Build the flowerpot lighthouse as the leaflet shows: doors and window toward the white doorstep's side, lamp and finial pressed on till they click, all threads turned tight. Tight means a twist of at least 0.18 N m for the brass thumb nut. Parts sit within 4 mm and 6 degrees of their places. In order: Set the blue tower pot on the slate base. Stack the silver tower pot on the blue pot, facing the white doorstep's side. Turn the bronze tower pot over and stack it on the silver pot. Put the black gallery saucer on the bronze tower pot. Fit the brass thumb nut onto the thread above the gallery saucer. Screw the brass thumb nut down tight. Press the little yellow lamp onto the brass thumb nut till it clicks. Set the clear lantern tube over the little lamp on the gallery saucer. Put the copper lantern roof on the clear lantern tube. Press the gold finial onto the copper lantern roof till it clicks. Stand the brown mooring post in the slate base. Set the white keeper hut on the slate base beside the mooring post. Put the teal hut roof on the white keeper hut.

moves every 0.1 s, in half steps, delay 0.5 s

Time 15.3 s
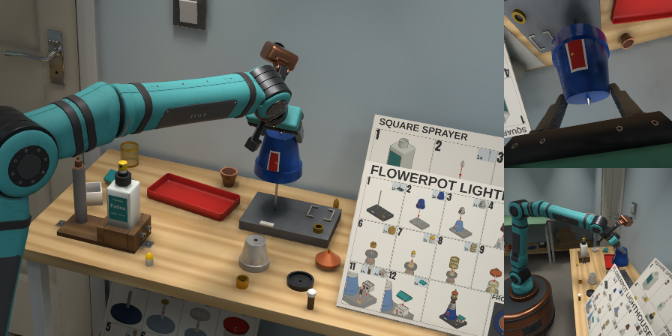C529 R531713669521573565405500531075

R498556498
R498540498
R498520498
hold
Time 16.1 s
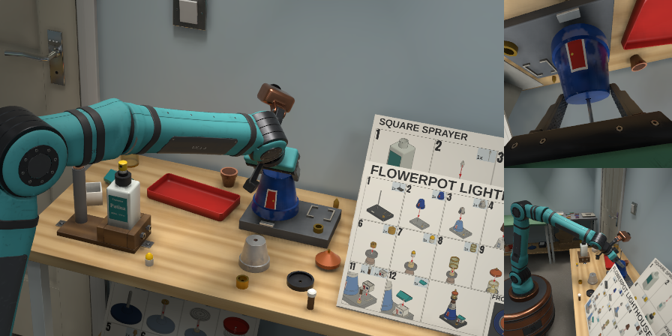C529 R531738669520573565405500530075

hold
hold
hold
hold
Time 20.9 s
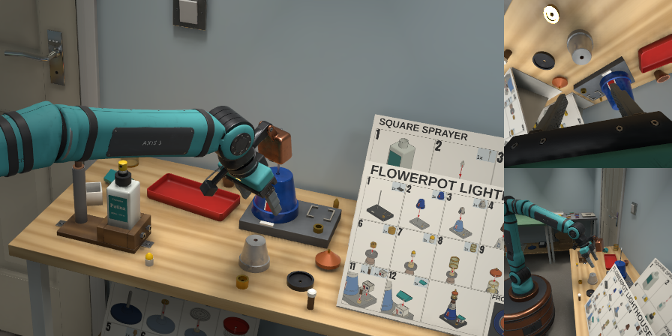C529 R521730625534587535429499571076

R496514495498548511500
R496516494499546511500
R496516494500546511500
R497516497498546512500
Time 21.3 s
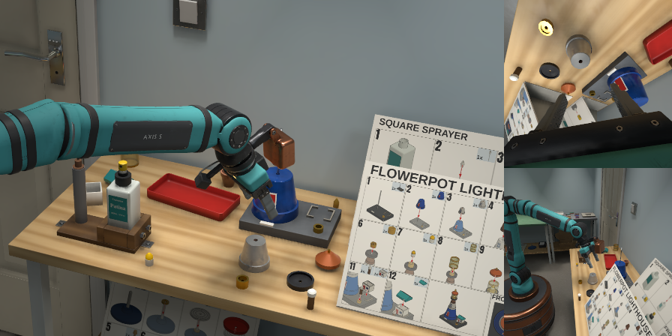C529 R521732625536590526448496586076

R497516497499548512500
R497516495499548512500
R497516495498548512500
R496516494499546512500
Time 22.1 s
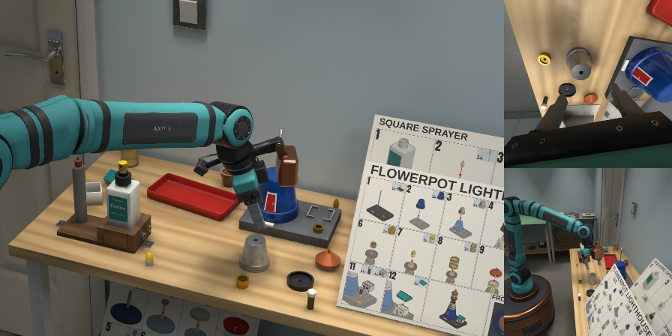C529 R520738624533594508496493600076

R495516495499546511500
R494516496499548511500
R495514498498546512500
R495514498499544512500
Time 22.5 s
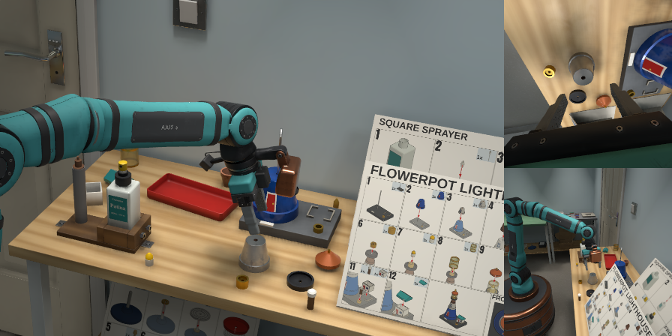C529 R520741623528596499522494597076

R495518498499534510500
R496522498500524507500
R498516497500514503500
R498508497
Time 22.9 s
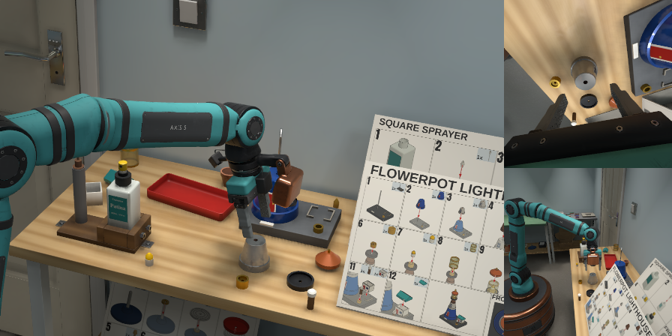C529 R519744623520598492549497587076

hold
hold
hold
R502516499
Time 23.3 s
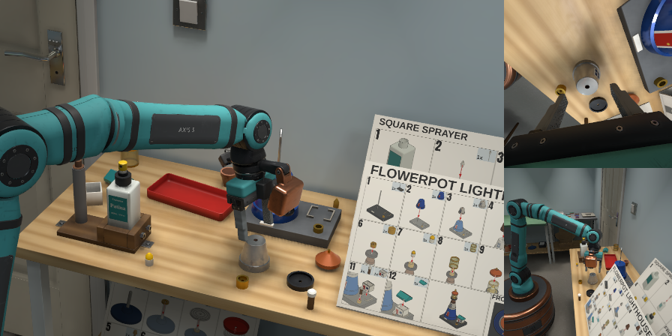C529 R519747623514598489562500578076

R502532499
R503540497
R503536497500500500492
R500522497
R500514497
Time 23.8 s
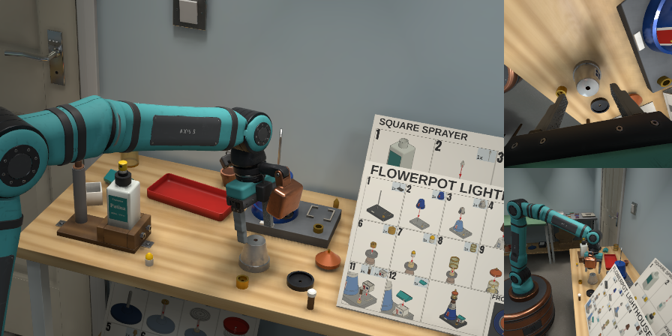C529 R519748623514598489563500577076

hold
hold
hold
R497498500500500500460
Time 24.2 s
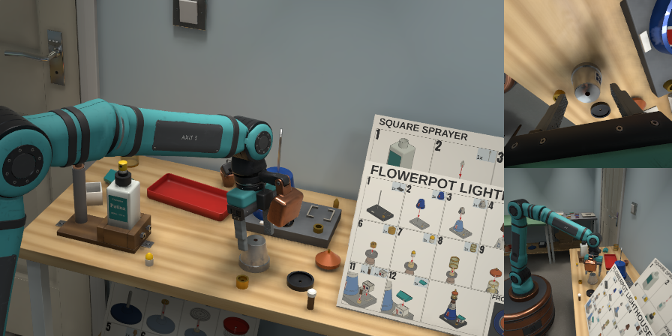C529 R519754622514598489563500577068

R497496500500500500460
R497496500500500500460
R497498500500500500490
R499498498500500500490
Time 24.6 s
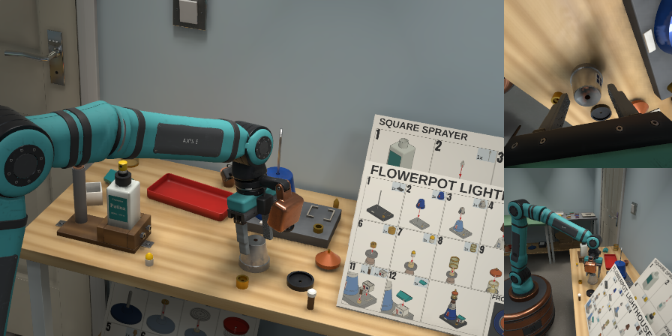C529 R520755622514598489563500577068

R499498498500500500490
hold
hold
hold
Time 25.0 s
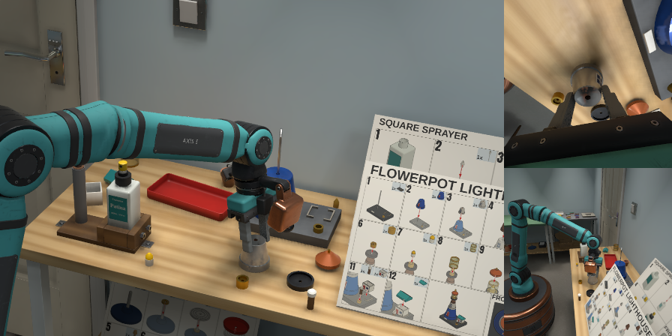C529 R519755622513598489563500577047

hold
R497472500
R498448501500498500500
R499426506500486500500
R502420509500474500500
R504426515500464500500
R504436519500456500500
R504446521500452500500
R505450520500450500500
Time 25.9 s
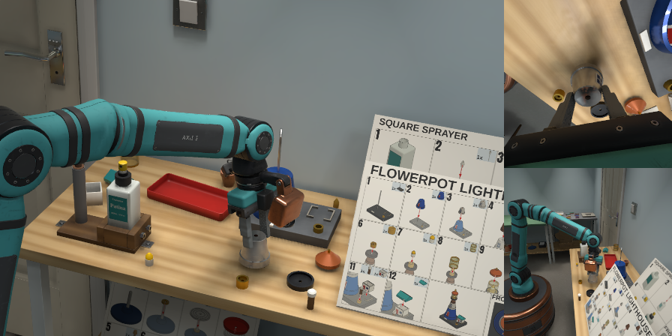C529 R519749623514598489562500579047

R505450520502450499500
R504452520502448499500
R505452522502448499500
R503452522500448500500
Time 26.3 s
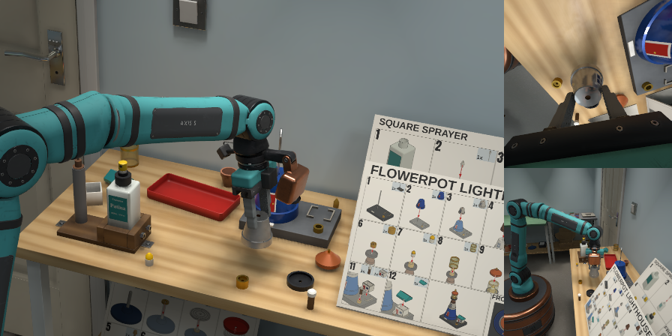C529 R520740625515598492546501589047

R504452522500450500500
R504452520500450500500
R502452520500450500500
R503452520500450500500
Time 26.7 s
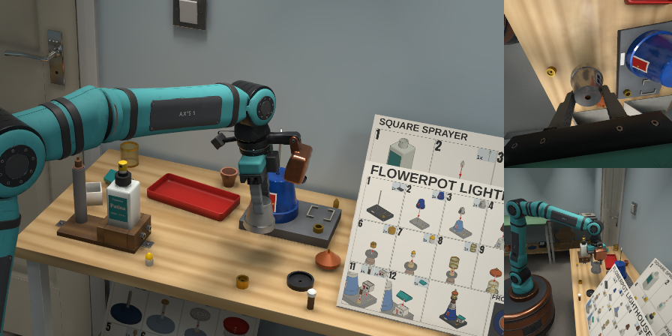C529 R521732629517599497516500599047

R502452520500448500500
R502452521502448500500
R503452521502448501500
R504452520503450499500
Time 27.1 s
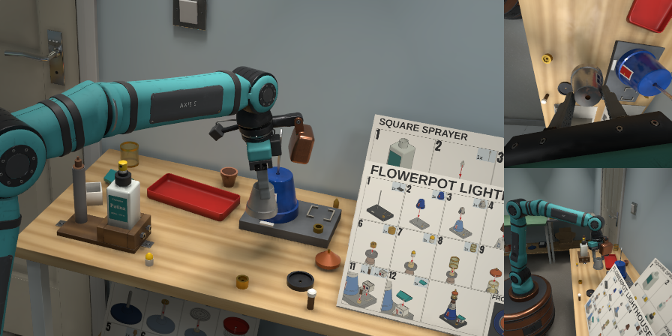C529 R522725632517599502488500599047

R502452520500450500500
R503452520500450500500
R502452520500450500500
R502452521500450500500
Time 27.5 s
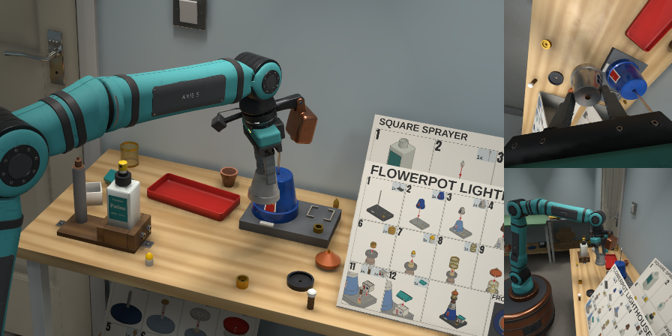C529 R523718636516599507460500592047

R501452521501448498500
R502454521500448500500
R502454523500448500500
R503456523500450500500
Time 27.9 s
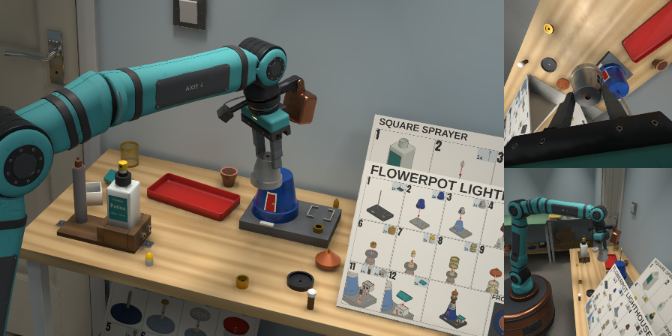C529 R524710639513599511437500577047

R503458525501450502500
R502460527501450502500
R504462530500450500500
R504462531500450500500
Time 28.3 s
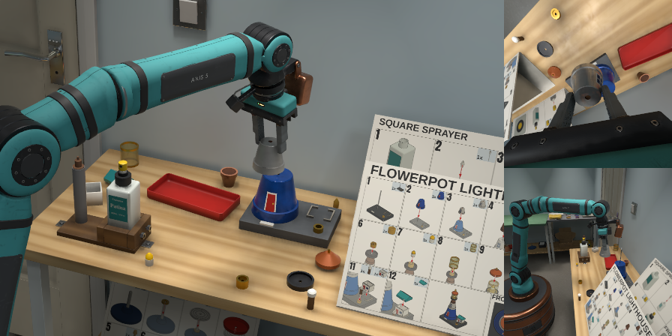C529 R524703643510599514417500556047

R504466532500448500500
R505468534502448500500
R505470536502448500500
R506472538500450500500
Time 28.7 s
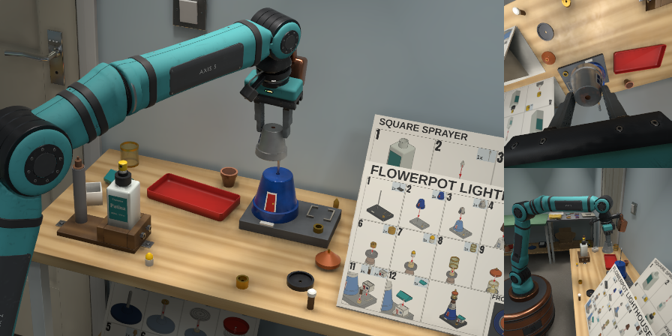C529 R525698646506599516406500535047

R505472540500450500500
R507474540500450500500
R506474541500450500500
R507476540500448500500
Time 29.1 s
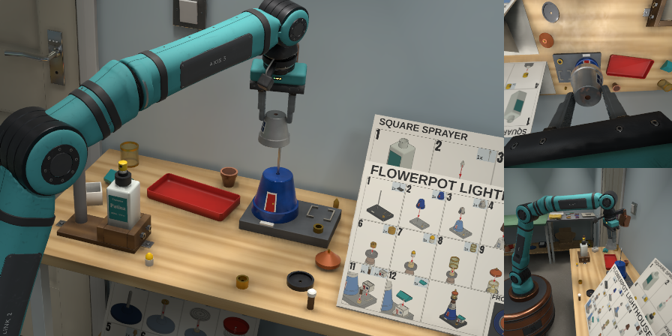C529 R526692652501598517400500504047

R506476541500448500500
R506484540500450500500
R505510536499456502500
R505544531500462500500
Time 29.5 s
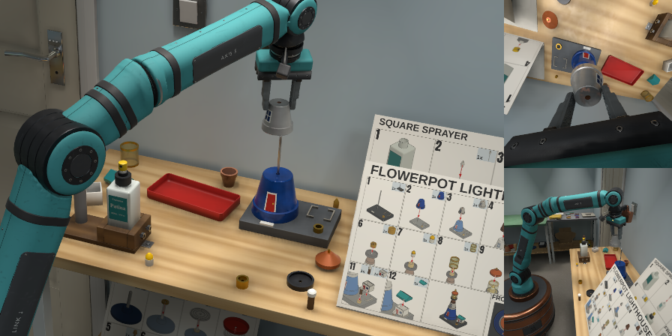C529 R528689659496599517403500476047

R502578520
R501594510500486500500
R497590501
R498576499
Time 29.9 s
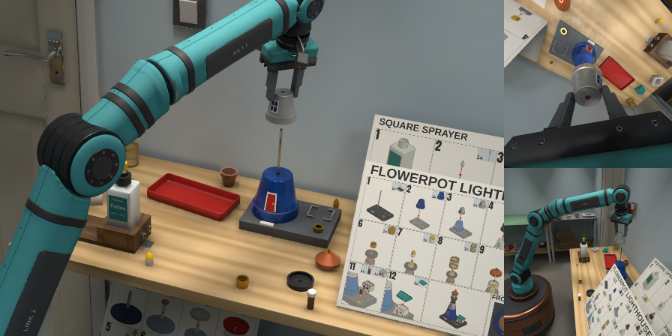C529 R529686665492599515413500450047

R497548498
hold
hold
hold
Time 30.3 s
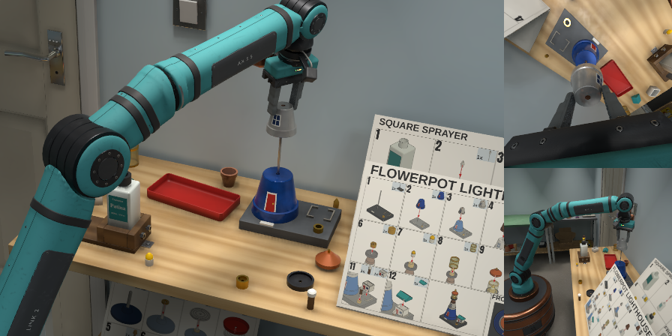C529 R530700668490599514419500441047

hold
hold
R498508499
R498516499
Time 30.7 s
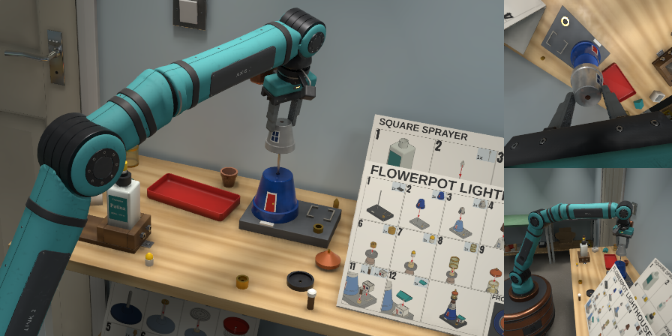C529 R530706668490599514419500441047

R498522499502498501500
R498522499503496500500
R497528498501488498500
R497534498500478500500
R497540498500472500500
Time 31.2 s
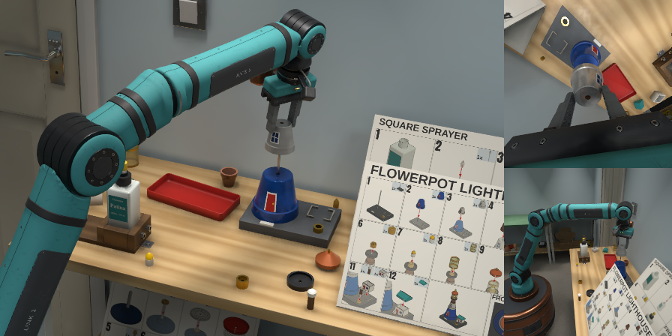C529 R530708668490599514419500441047

R498544499500470500500
R497544497500470500500
R496540499500472500500
R496534498500478500500
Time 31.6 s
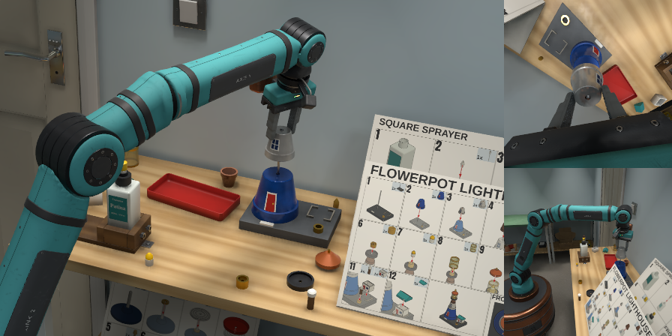C529 R530712668489598514423500437047

R497526500
R497516500
hold
hold
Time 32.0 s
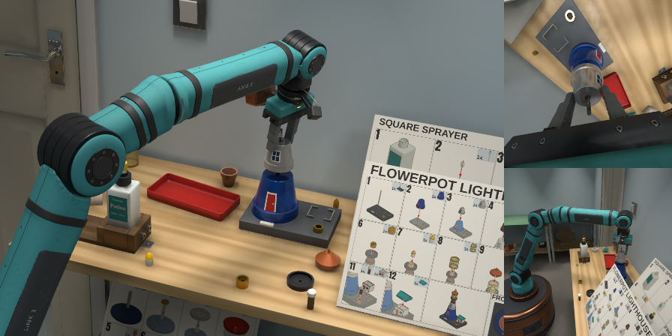C529 R530720667487598512434500425047

hold
R499500498500500500516
hold
hold
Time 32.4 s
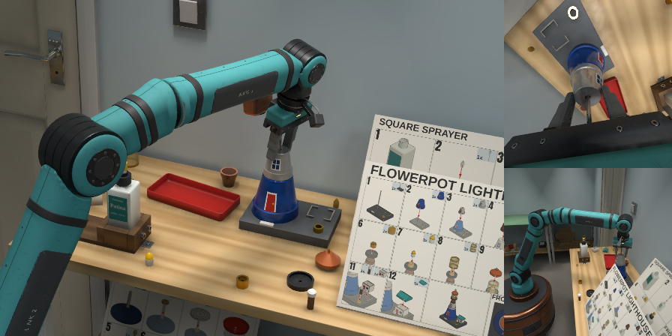C529 R529723668486598511438500421047

hold
hold
hold
hold
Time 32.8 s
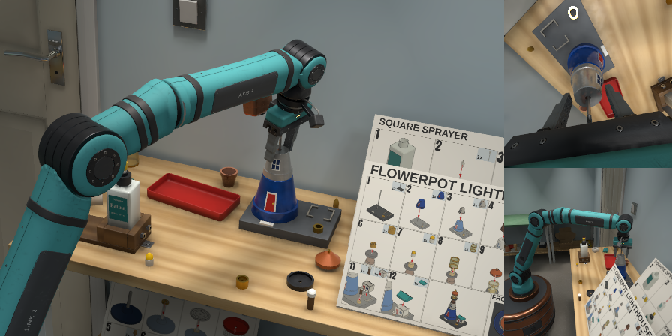C529 R529724668486598511439500421063

hold
R496496501
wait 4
R500474497
R502452496500500500495
R502426496502506499500
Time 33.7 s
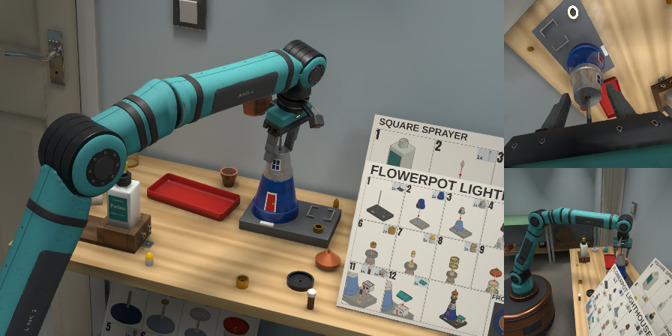C529 R529724668486598511439500421063

R498418501503512498500
R489438511508524497500
R482466522512534495500
R475494530516542494500
R473508532517546495500
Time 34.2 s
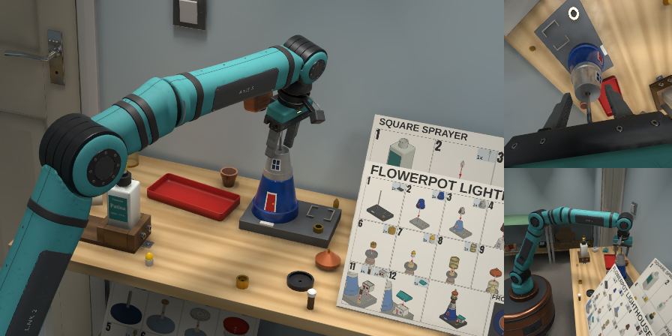C529 R530718667486598511438500421058

R470514532517548494500
R471518533516548493500
R472518534517548493500
R470518534517548494500
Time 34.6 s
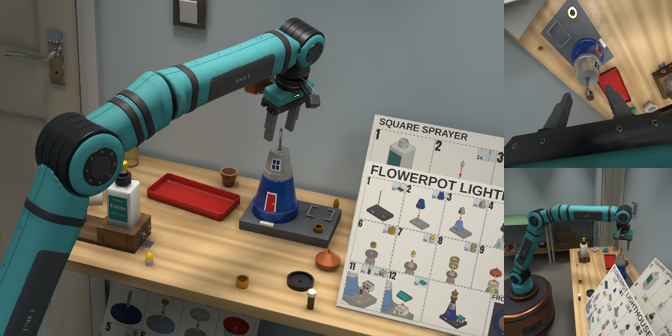C529 R528711670490598517429504430058

R472516533517548493500
R473516532518546494500
R472516533517546493500
R473516530519548493500
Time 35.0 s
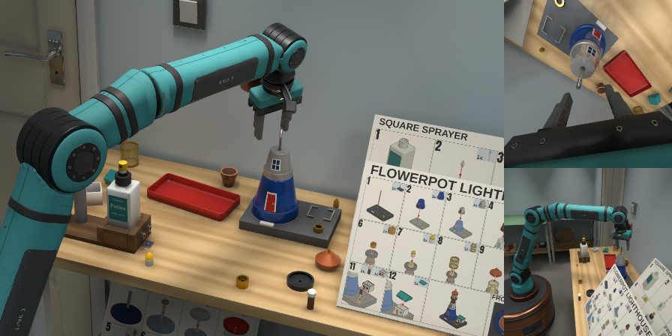C529 R524714676500596528412513455058

R471516531518548493500
R474518531517548494500
R474516531516546493500
R474518530516546494500
